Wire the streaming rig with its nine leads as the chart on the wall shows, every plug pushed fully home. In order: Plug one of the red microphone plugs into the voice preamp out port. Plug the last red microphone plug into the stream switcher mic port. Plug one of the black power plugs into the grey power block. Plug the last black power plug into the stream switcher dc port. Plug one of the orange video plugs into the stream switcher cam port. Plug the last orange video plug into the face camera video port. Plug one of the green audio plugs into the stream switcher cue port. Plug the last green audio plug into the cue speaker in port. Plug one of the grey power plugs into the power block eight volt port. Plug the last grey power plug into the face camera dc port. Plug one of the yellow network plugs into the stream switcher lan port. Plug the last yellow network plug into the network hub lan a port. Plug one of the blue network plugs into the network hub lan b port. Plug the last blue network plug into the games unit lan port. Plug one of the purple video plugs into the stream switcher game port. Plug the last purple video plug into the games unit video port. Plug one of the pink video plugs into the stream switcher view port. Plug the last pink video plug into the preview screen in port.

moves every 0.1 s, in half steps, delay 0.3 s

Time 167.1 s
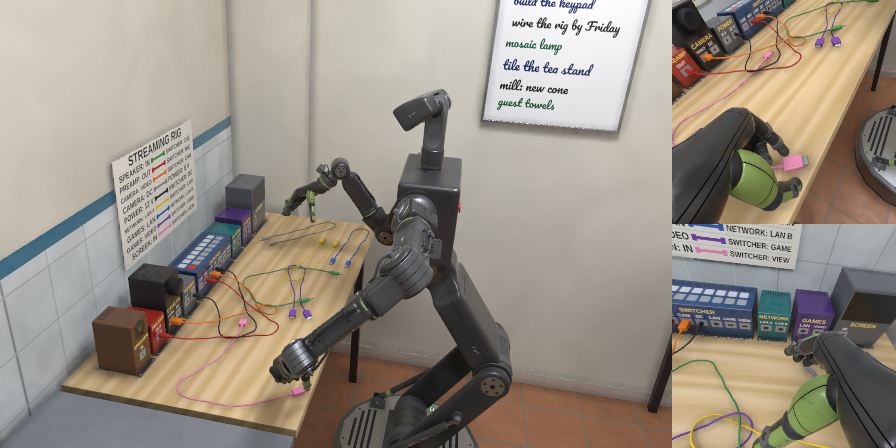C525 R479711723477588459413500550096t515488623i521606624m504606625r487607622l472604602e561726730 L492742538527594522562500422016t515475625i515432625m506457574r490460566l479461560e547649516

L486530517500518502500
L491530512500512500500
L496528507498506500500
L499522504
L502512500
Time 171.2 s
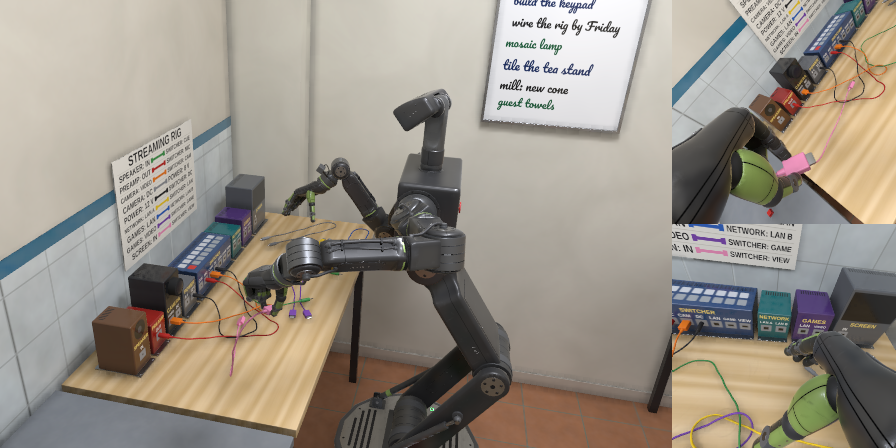C525 R479710723476588459413500550096t515488623i521606624m504606625r487607622l472604602e561726730 L474675519492599511575513435008t517470625i516439625m507455563r490458556l478458551e565636517

L490456489498494508500
L495474495
L500490500498500501500
hold
hold
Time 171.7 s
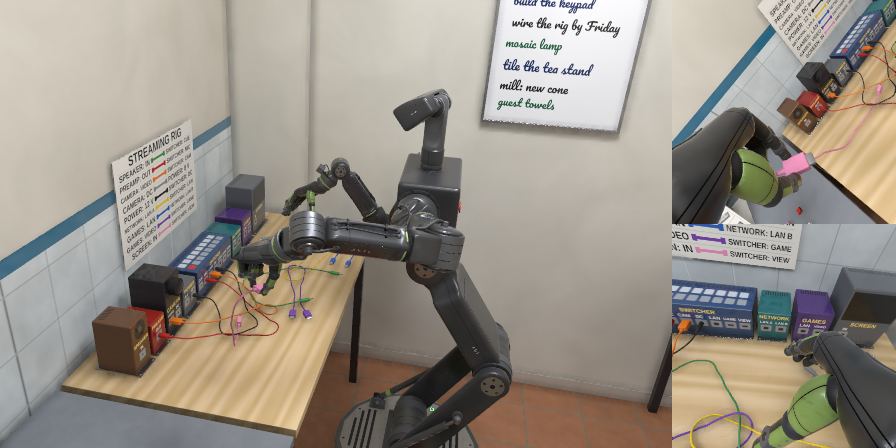C525 R479711723477588459413500550096t515488623i521606624m504606625r487607622l472604602e561726730 L469660514483598508578518441008t517470625i516439625m507455563r490458556l478458551e563635517

hold
hold
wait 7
L501496504502494500500
L501496504502486499500
L501498502505478497500
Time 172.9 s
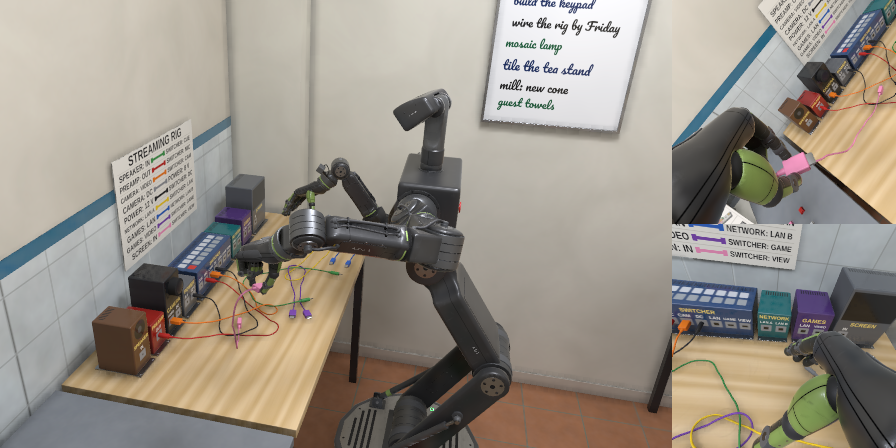C525 R479710723476588459413500550096t515488623i521606624m504606625r487607622l472604602e561726730 L469660514483598507578518440008t517470625i516439625m507455563r490458556l478458551e563635517

L501498504505470497500
L501498504507466497500e528470513
L501498504507466497500
L499498504507466497500
L499498504507464497500
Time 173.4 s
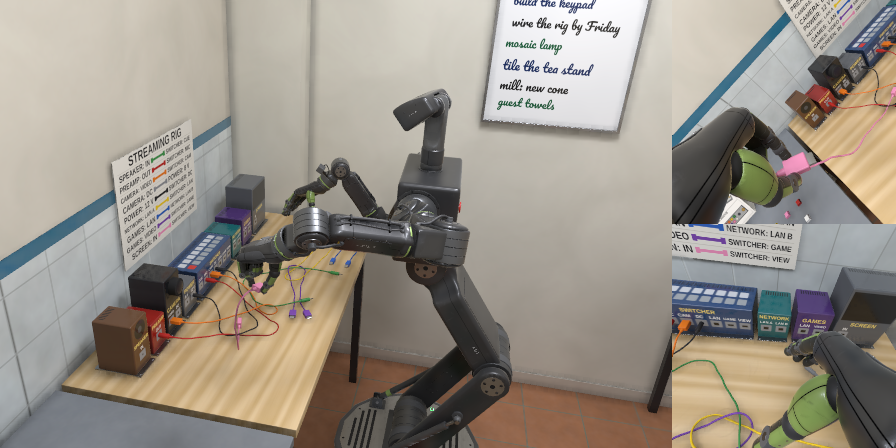C525 R479711723477588459413500550096t515488623i521606624m504606625r487607622l472604602e561726730 L469660515484598508587518453008t517470625i516439625m507455563r490458556l478458551e567632518

L500500502509464498500t499486496i502514495r500499500
L501498502508464500500
L501498504508464500500e515454526
L501498504508464500500
L501498504508466502500e508460527
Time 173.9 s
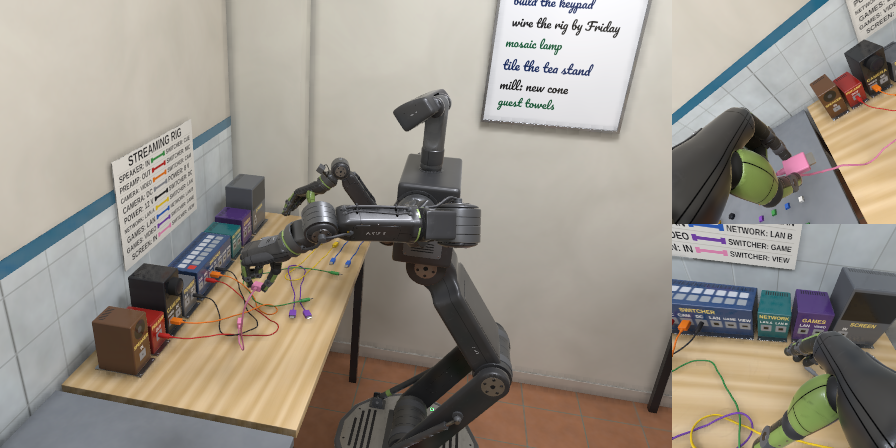C525 R479710723476588459413500550096t515488623i521606624m504606625r487607622l472604602e561727730 L469660515484598509597518485008t516470625i516440625m507455563r490458556l478458551e572623522

L499498504506466501500e507468522
L499500504506466501500e503468523
L501498504508464502500e500462527
L501498504508466502500e497462530
L501498504505470503500e493464529
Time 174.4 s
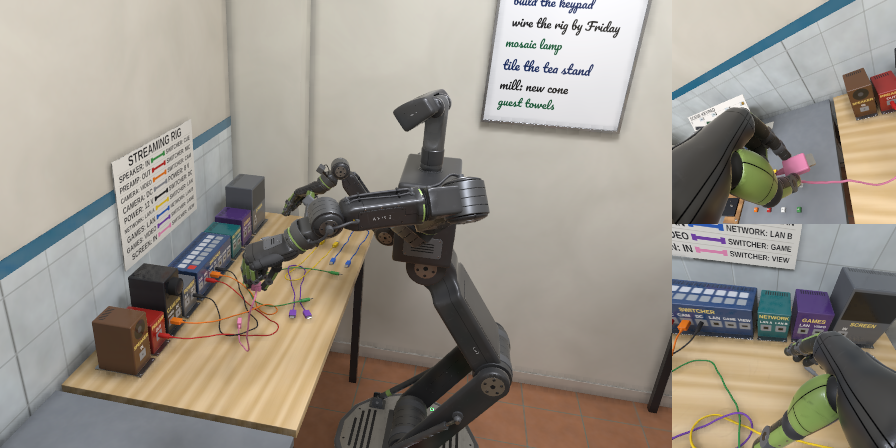C525 R479711723476588459413500550096t515488623i521606624m504606625r487607622l472604602e561727730 L469661516480597510597518518008t515470625i515439625m507455563r490457556l478458551e575612529

L501498504505476503500
L501498502504484501500e494480517
hold
L501498502500498500500
Lt501486496
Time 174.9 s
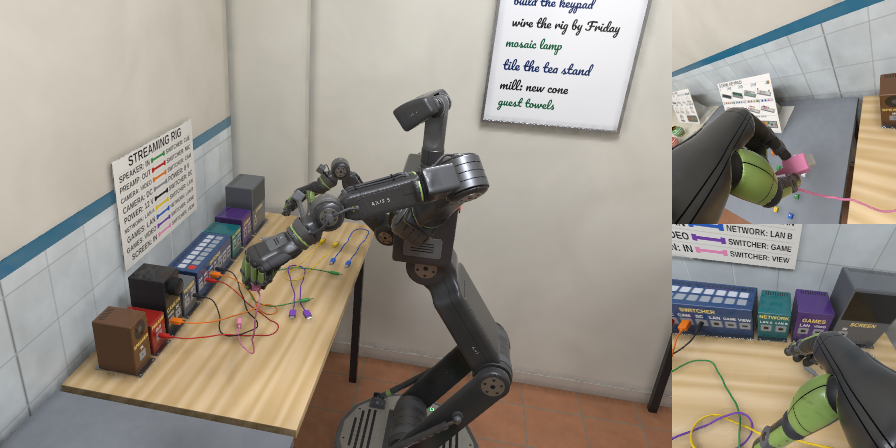C525 R479710723476588459413500550096t515488623i521606624m504606625r487607622l472604602e561727730 L468661516475596510587518546008t515470625i515439625m507455563r490457556l478458551e575603537

hold
hold
L502484499e509512490
L501472496500500502500e515524481
L501466496e513528478
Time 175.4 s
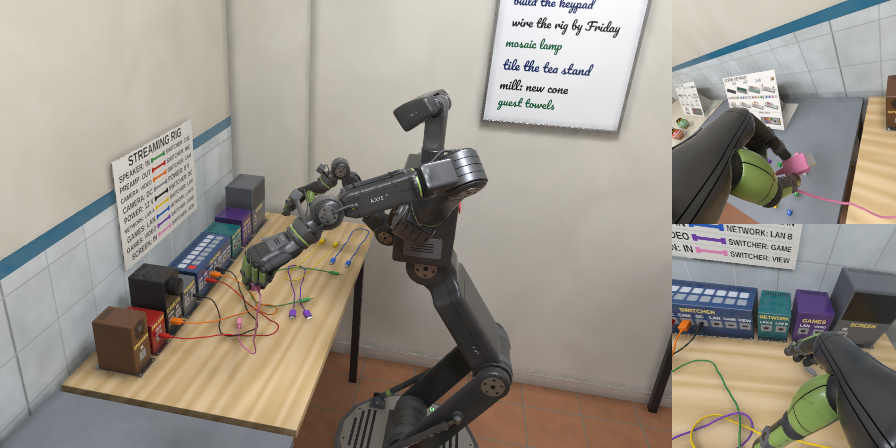C525 R479710723476588459413500550096t515488623i521606624m504606625r487607622l472604602e561727730 L468661516475596510585518549008t515470625i515439625m507455563r490457556l478458551e574602538

L501468496501500502500e511528478
L501466496e509528479
L499466496501500502500e506528481
L499466496499500504500
L499466496499502504500
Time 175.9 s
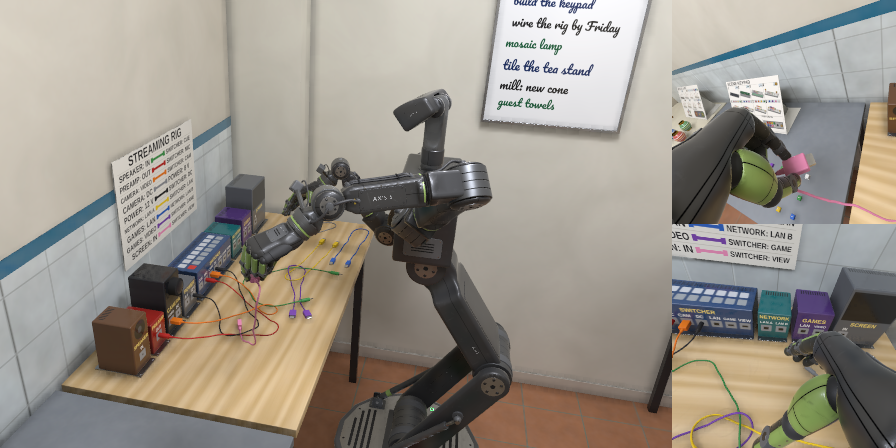C525 R479710723476588459413500550096t515488623i521606624m504606625r487607622l472604602e561727730 L468654515473596510585519549008t515470625i515439625m507455563r490457556l478458551e577607533

L500468498
L500472498501500502500
L500482500
L502492500t502487496
hold
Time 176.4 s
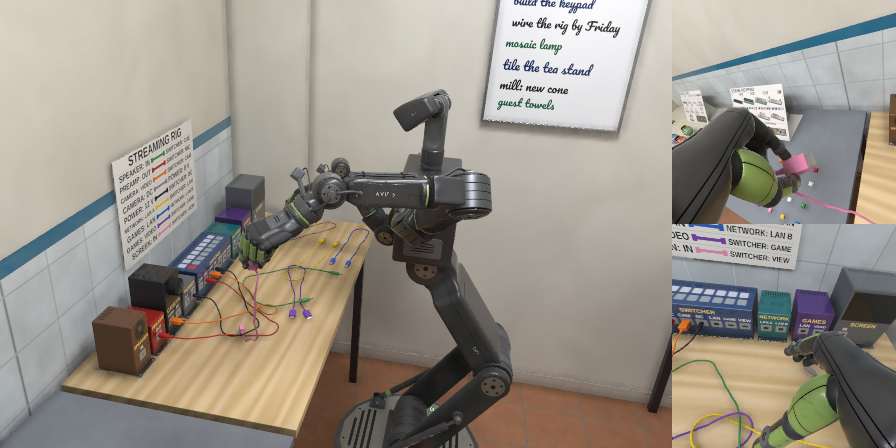C525 R479710723476588459413500550096t515488623i521606624m504606625r487607622l472604602e561727730 L467646513471595511585521548008t516470625i515439625m507455563r490457556l478458551e578611530

hold
hold
hold
hold
hold
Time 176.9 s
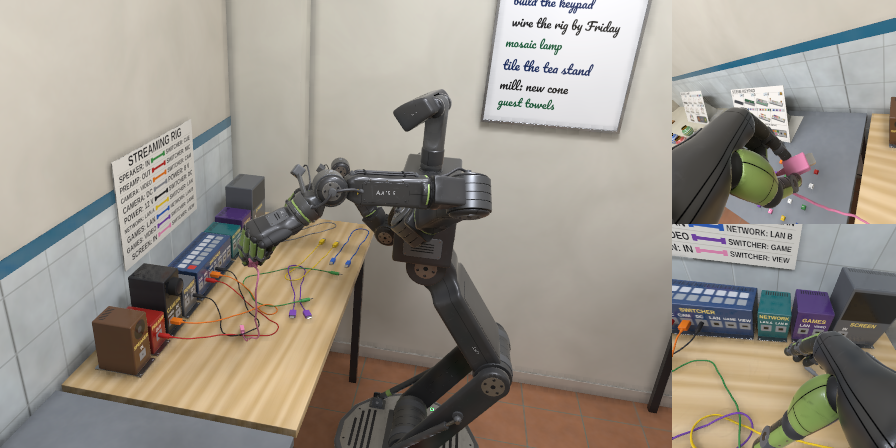C525 R479710723476588459413500550096t515488623i521606624m504606625r487607622l472604602e561727730 L467645513470595511585521549008t517471624i516440625m507455563r490457556l478458551e578611530

hold
hold
hold
hold
hold
hold
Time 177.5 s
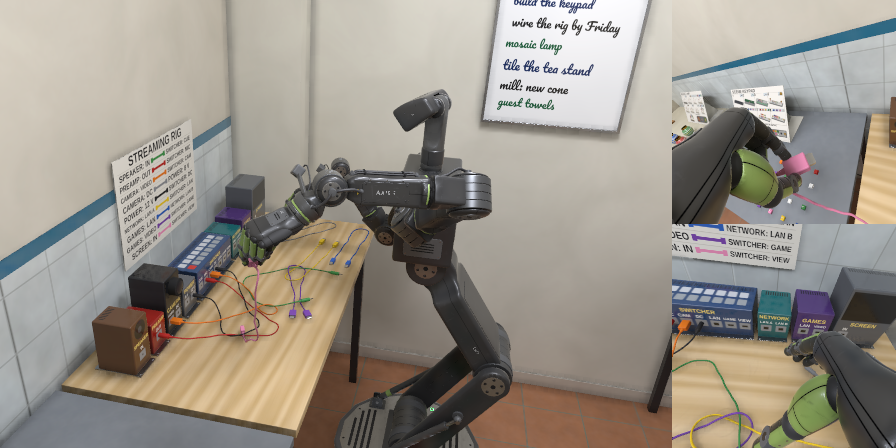C525 R479710723476588459413500550096t515488623i521606624m504606625r487607622l472604602e561727730 L467645513470595511585521549008t517471624i516440625m507455563r490457556l478458551e578611530

hold
hold
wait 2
Le499516487
Le497542470
Le494558464
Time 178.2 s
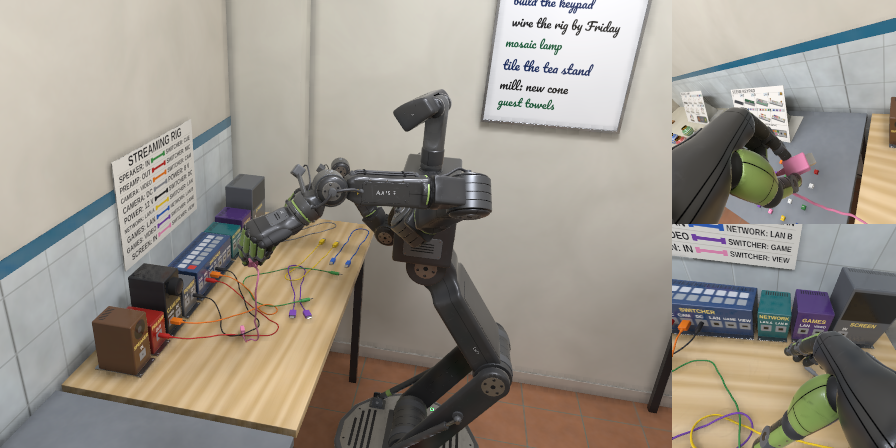C525 R479710723476588459413500550096t515488623i521606624m504606625r487607622l472604602e561727730 L467645513470595511585521549008t517471624i516440625m507455563r490457556l478458551e578611530

Le488564462
Le483566465
Le479566468
Le474566471
L501496502e473566475
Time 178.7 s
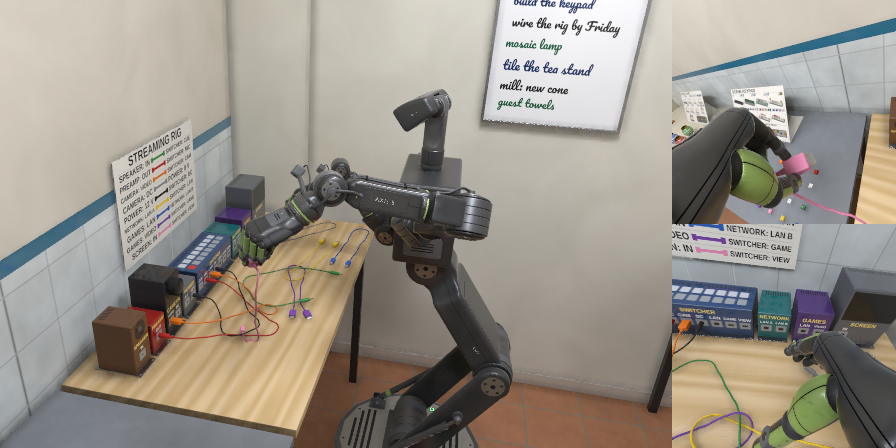C525 R479710723477588459413500550096t515488623i521606624m504606625r487607622l472604602e561727730 L467645513470595511585521549008t517471624i516440625m507455563r490457556l478458551e577622523

Le468562480
Le474542488
hold
hold
hold
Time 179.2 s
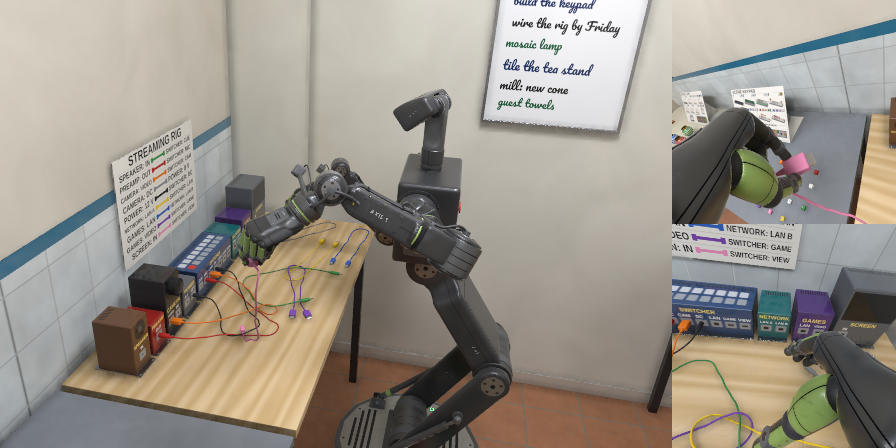C525 R479711723477588459413500550096t515488623i521606624m504606625r487607622l472604602e561727730 L467645513470595511585521549008t517471624i516440625m507455563r490457556l478458551e570640516

L501496502498500500500
hold
hold
Lt500486496
hold
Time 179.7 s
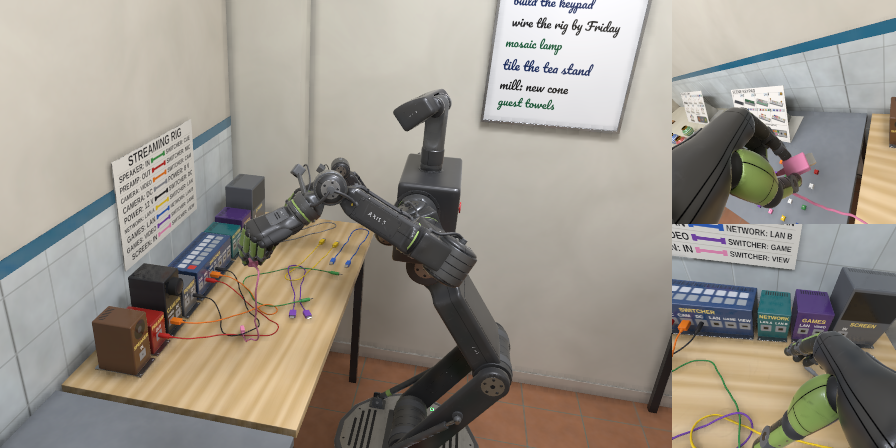C525 R479710723476588459413500550096t515488623i521606624m504606625r487607622l472604602e561727730 L467645513470595511585521549008t517471624i516440625m507455563r490457556l478458551e569642516

hold
hold
hold
hold
L501498502504494501500
L501498502506488501500
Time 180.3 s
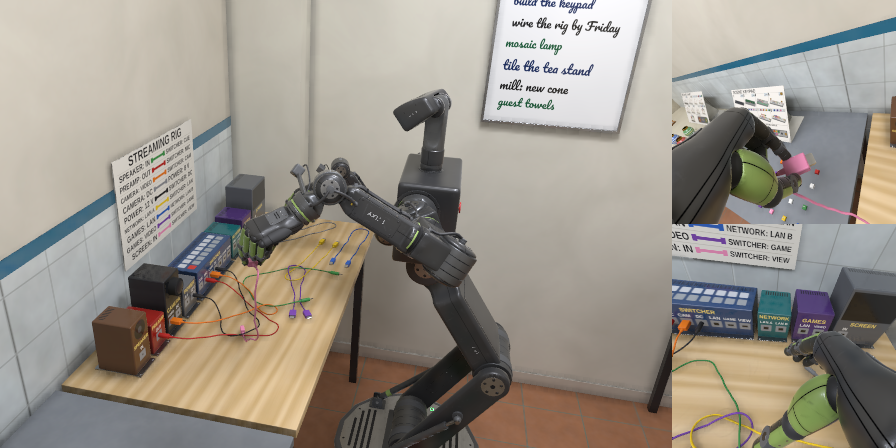C525 R479710723476588459413500550096t515488623i521606624m504606625r487607622l472604602e561727730 L467645513471595511585521549008t516470624i516440625m507455563r490457556l478458551e569642516

L502498500508480500500
L500496502512474501500
L500498502514472503500
L500498502514470503500
L502498500514468503500
